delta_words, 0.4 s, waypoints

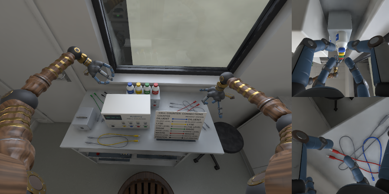R 542 808 598, -1 100 -1, -97 -1 -23, 43, tips 0 -37 168, 146 0 158, 0 26 163, -146 0 158. L -281 620 699, 64 77 -2, -52 45 73, 49, tips 0 38 176, 31 0 174, 0 -31 174, -31 0 174. Base. Head 0 50. Camera 1742, 0 77 64, 100 0 0

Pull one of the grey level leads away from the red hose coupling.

R left 3 down 9 tipaway 0 close 15t500512495i500500500m500497500r500500500 L up 1 near 1 open 20t500507503i514500505m500486505r486500505 B500500500
